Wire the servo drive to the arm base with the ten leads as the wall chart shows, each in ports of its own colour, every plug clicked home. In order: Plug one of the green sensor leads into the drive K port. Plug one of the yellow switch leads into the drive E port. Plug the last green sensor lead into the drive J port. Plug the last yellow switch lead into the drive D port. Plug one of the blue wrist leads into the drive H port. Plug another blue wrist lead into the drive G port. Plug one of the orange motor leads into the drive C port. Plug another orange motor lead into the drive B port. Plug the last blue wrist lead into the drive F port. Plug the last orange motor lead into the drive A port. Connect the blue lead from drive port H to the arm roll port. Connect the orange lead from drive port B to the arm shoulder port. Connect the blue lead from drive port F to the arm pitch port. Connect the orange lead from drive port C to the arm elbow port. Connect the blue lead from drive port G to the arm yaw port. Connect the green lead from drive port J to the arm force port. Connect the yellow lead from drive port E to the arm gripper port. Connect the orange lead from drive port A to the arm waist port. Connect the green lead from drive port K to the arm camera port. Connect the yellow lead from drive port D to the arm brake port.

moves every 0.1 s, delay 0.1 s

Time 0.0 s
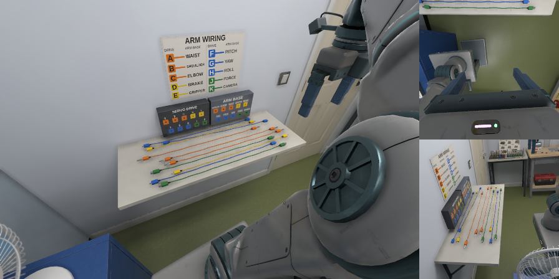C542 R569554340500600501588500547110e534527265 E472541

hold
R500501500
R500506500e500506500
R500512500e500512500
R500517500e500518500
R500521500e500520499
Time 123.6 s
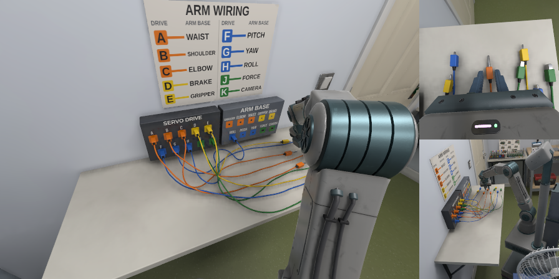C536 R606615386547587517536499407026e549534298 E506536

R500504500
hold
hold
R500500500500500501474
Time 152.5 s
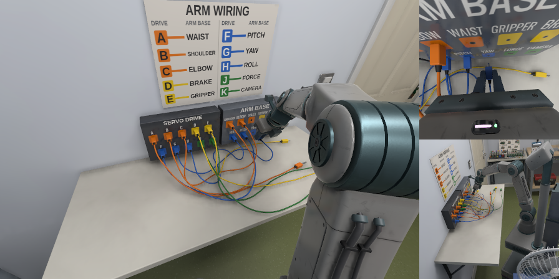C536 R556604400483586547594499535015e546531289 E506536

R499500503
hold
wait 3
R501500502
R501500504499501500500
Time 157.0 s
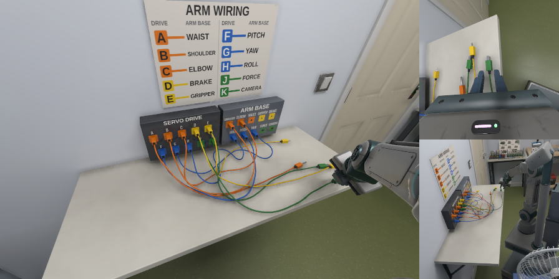C536 R612608346535580549533538414023e543527252 E506536

hold
R500501501
hold
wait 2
R506500505
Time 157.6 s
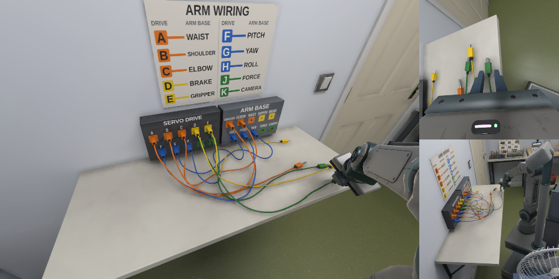C536 R613610347535580549533538414023e544527254 E506536

R511502509499501500500
R511505509
R506507504
R503507501500500500500
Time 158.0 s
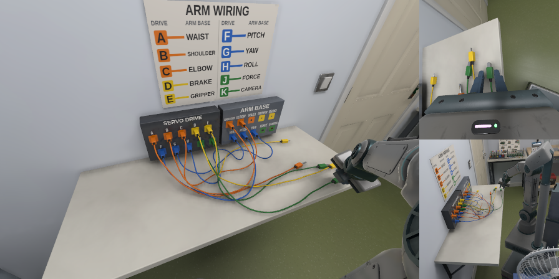C536 R617611349536580548533537413023e546527259 E506536

R501506501
hold
hold
hold
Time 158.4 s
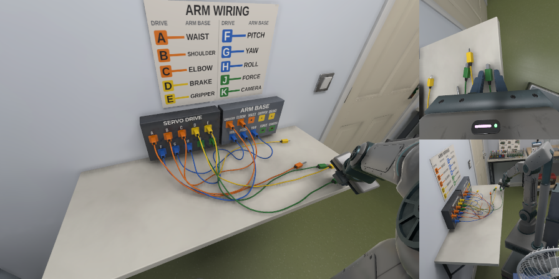C536 R617613350536580548533537413023e547527260 E506536

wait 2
R500501499
hold
R500503498
R500504499
R500506500
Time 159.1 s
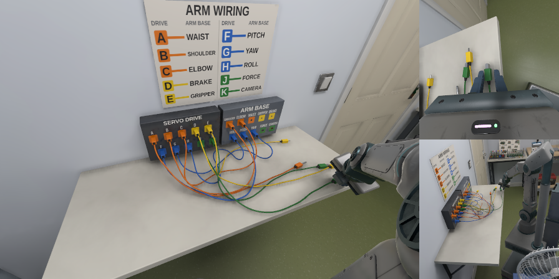C536 R617614349536580548533537413023e547527260 E506536

R500500500
hold
hold
hold
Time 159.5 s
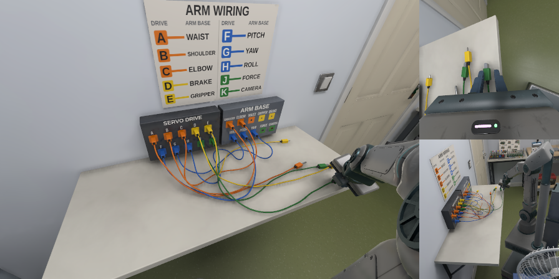C536 R617614349536580548533537413023e547527260 E506536

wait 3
R500501501
R500502501
R499502503
R499502504
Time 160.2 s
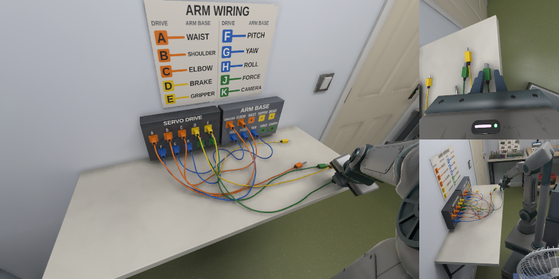C536 R617614349536580548533537413023e547527260 E506536

R499502505
R499502504
R499502503
hold
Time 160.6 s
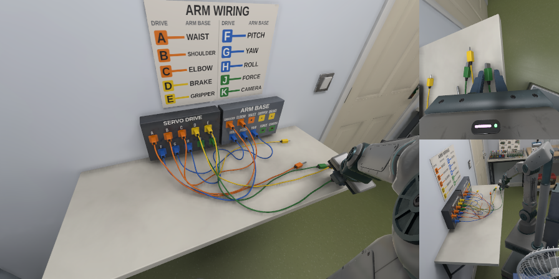C536 R616614351536580548533538413023e547527261 E506536

hold
hold
hold
R500501500500500501497
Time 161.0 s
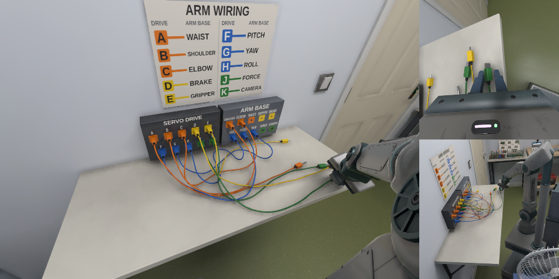C536 R616615351536580548533537413023e547527262 E506536

hold
R500501500499500500497
hold
R500500501500500500497
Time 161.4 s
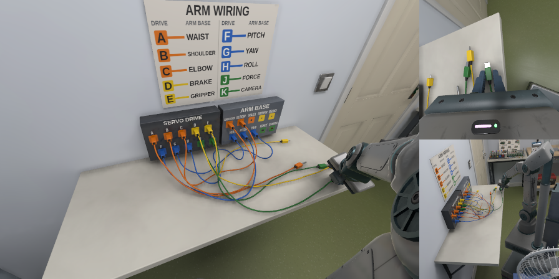C536 R616615351535581548532537413017e547527262 E506536

hold
R501500500500500500497
hold
R500500500499500499500
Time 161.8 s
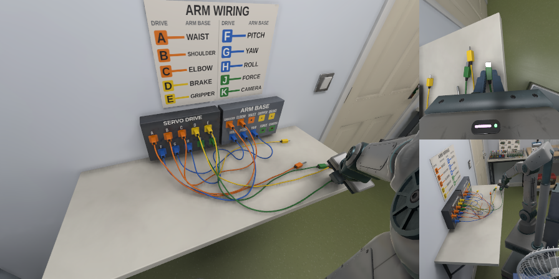C536 R616615351535581548532537413013e547527262 E506536

R499501501494500497500
R499502501488500495500
R500502502484500494500
R500503502483500494500
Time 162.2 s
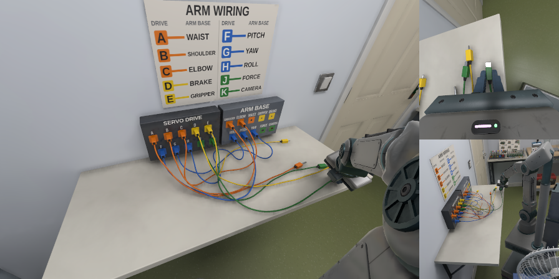C536 R616615352540584536534523409013e548527265 E506536

R500504502483500494500
R500504502484500494500
R500503501489500496500
R500503501
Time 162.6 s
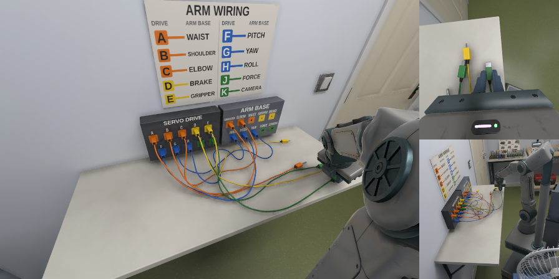C536 R616616352546587518535501406013e549527271 E506536

hold
hold
R500498500501500500493
R500494500501500500493
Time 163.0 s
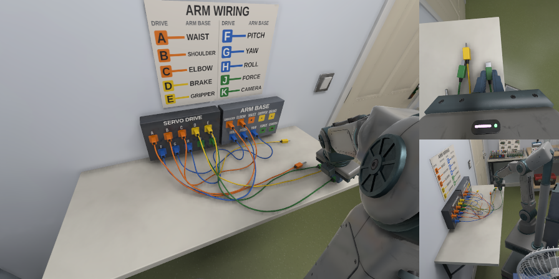C536 R616616353547587517535500406013e549527273 E506536

R500490500501500500494
R500489499
hold
hold
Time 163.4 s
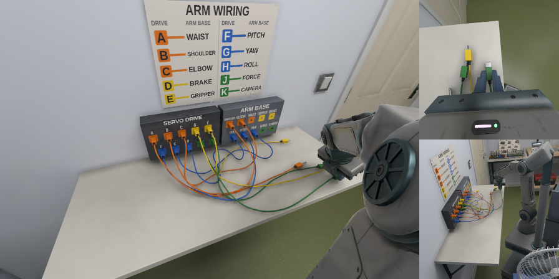C536 R616612352547586518535501406013e549527270 E506536

hold
hold
R500499500
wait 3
R500489500500499500500
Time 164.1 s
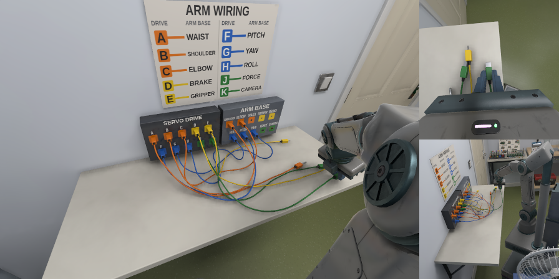C536 R616612352547586518535501406013e549527270 E506536

R498477502500498500500
R491467509500491500500
R483465517500483500500
R476470523500476500500
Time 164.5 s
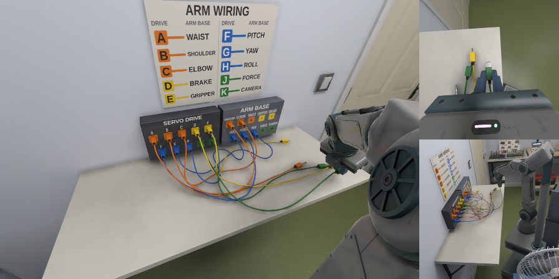C536 R613602355545586522543500410013e547527266 E506536

R473479527500472500500
R472488529500470501500
R471492529500470501500
R471495528500470500500
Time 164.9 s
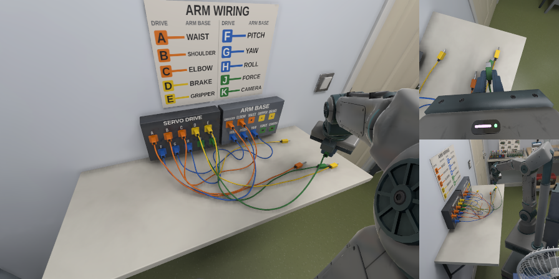C536 R604594364535586536571500430013e546527264 E506536

R470499528500470500500
R471503528500471500500
R471506528500471500500
R471509528500470500500
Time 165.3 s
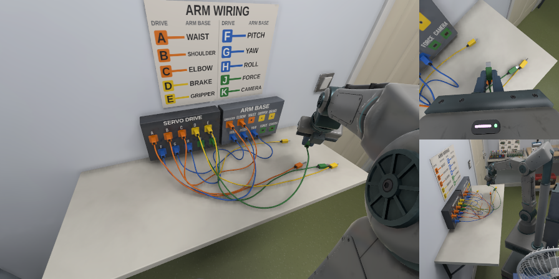C536 R590593377515587548595499470013e547527270 E506536

R471512528500470501500
R470514530500470501500
R469515533500471500500
R471514535500476500500
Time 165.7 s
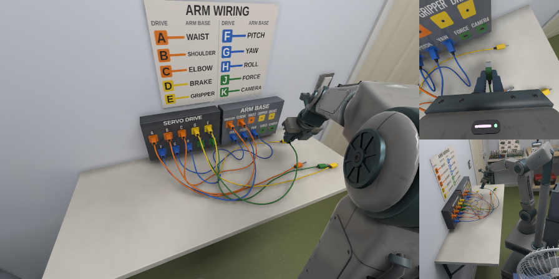C536 R577599390494587549599500513013e550529282 E506536

R476512534500482500500
R484507527501490500500
R491504519
R496501511
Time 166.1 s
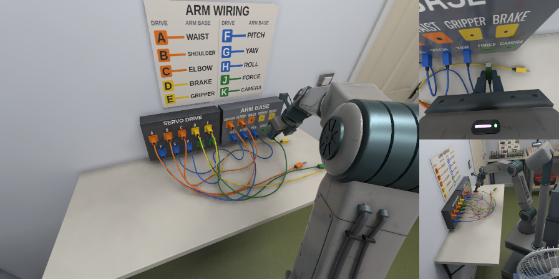C536 R569603402484587547594499534013e552533293 E506536

R498500507500500500500
R499500503
R500500501
hold
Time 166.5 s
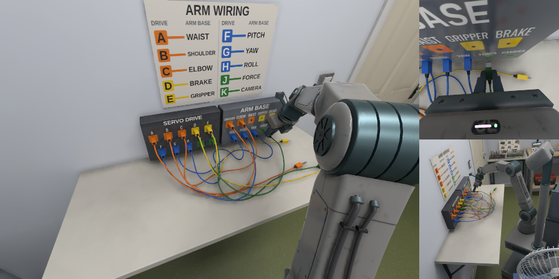C536 R568603405484587547594499534013e552533295 E506536

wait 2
R501501502500501500500
R501501504499501499500
R500501505499501499500
R499500505
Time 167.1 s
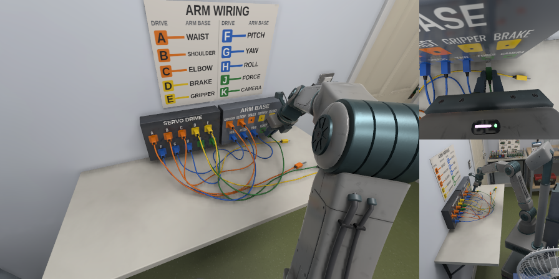C536 R568604406485587546594499533013e552534296 E506536

R499500505
R498500506
R496500509
R495500511
